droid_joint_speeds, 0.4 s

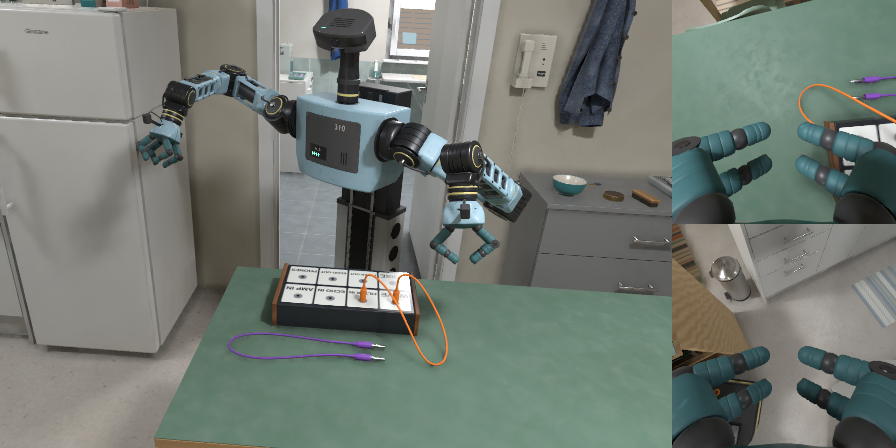R joints 40 107 -33 127 93 -58 113, 450 -372 1069, 54 8 -84, 14 -99 0, 24, tips 19 -20 109, 19 20 109, -19 20 109, -19 -20 109. L joints -39 59 66 128 62 -108 119, 325 529 1044, 26 30 -92, 48 -87 -15, 22, tips 19 19 109, 19 -19 109, -19 -19 109, -19 19 109. Torso joints 699. Base. Camera 1204 876 1534, -72 -56 -41, -63 78 5

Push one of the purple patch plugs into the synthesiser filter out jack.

[0.00, 0.00, 0.00, 0.01, 0.00, 0.00, 0.01, 0.79, 0.000, 0.000, 0.000, 0.000, 0.000, 0.000, 0.000, 0.000, 0.000, 0.000, 0.000, 0.000, 0.00, -0.01, 0.00, 0.00, 0.00, 0.00, -0.01, 0.80, 0.000, 0.000, 0.000, 0.000, 0.000, 0.000, 0.000, 0.000, 0.000, 0.000, 0.000, 0.000, 0.000, 0.056, -0.063, -0.426]
